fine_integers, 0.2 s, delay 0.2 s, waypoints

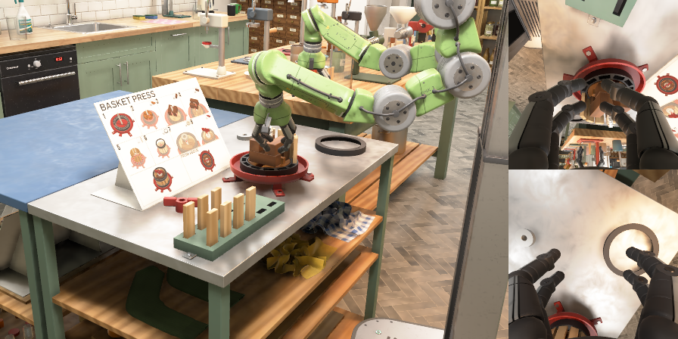R 479 -341 193, 5 -18 -98, -98 -21 -1, 89, tips 19 -52 147, 18 53 147, -18 53 147, -18 -52 147. L 459 158 160, 3 -46 -89, 100 4 1, 20, tips 18 18 147, 18 -18 146, -18 -18 146, -18 18 146. Base. Camera 87 1549 630, 28 -89 -36, -95 -30 2
47921,-34147,19290,23434,-19009,2312,8938,1852,-5247,14698,1842,5290,14673,-1842,5293,14687,-1842,-5247,14692,45935,15836,15993,19072,19832,-4577,1973,1822,1778,14651,1842,-1795,14627,-1842,-1777,14635,-1842,1774,14610,0,0,0

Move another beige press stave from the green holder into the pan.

47874,-34148,19299,23432,-19007,2310,8933,1852,-5280,14770,1842,5327,14669,-1842,5329,14684,-1842,-5253,14689,46704,26579,14993,20947,18345,-4851,2030,1821,1928,14652,1842,-1840,14632,-1842,-1812,14632,-1842,1787,14606,9,8,-3
